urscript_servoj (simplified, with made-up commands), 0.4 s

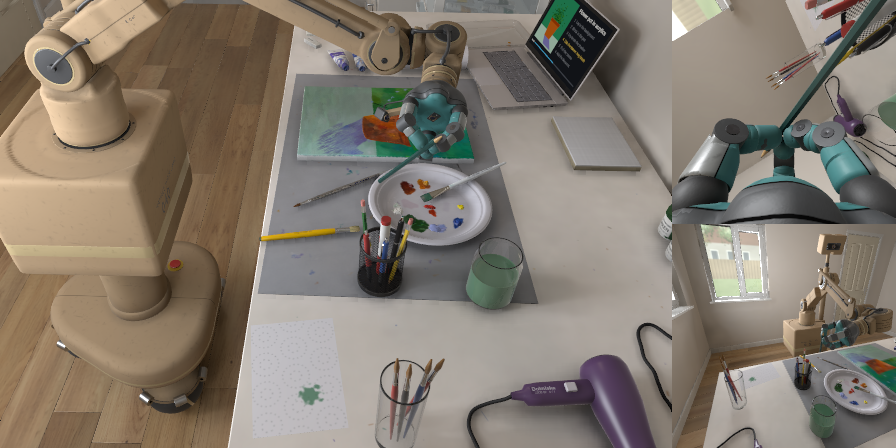R joints 7 57 113 -73 94 -32, 701 -293 266, -19 -94 -30, 86 -1 -52, 3, tips 0 -14 109, 10 6 111, -9 5 111. Torso joints 20. Camera 560 -1014 788, 0 72 -69, 100 2 1
servoj([0.1249, 1.0030, 1.9690, -1.2692, 1.6406, -0.5504])
rq_move(249)
set_thumb([0.000, -0.014, 0.109])
set_index([0.010, 0.006, 0.111])
set_middle([-0.009, 0.005, 0.111])
set_torso([0.020])

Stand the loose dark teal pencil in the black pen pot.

servoj([0.1539, 1.1814, 1.8898, -1.5074, 1.6493, -0.3824])
rq_move(255)
set_thumb([0.000, -0.012, 0.107])
set_index([0.005, 0.003, 0.106])
set_middle([-0.005, 0.003, 0.106])
